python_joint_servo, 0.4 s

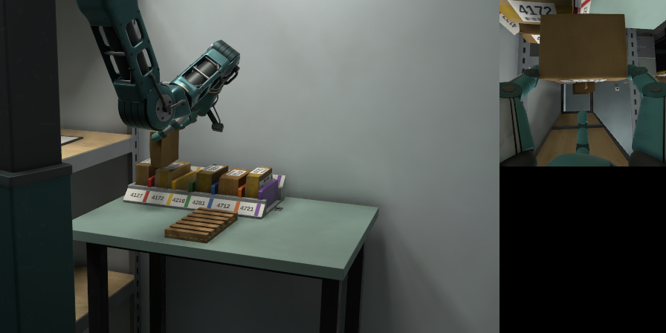R joints -3 18 98 39 -88 -142, 460 204 215, -32 78 -54, -90 -7 43, 118, tips 0 -72 153, 64 37 152, -48 28 155. Torso joints 785. Base. Camera -704 -906 455, 79 57 -22, 59 -81 2
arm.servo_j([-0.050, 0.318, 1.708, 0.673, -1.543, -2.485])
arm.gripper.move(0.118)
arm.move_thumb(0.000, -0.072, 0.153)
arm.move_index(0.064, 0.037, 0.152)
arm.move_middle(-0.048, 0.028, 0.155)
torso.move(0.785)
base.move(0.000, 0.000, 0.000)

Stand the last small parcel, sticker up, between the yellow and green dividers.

arm.servo_j([-0.004, 0.485, 1.386, 0.665, -1.395, -2.562])
arm.gripper.move(0.103)
arm.move_thumb(0.000, -0.061, 0.154)
arm.move_index(0.047, 0.029, 0.154)
arm.move_middle(-0.048, 0.027, 0.155)
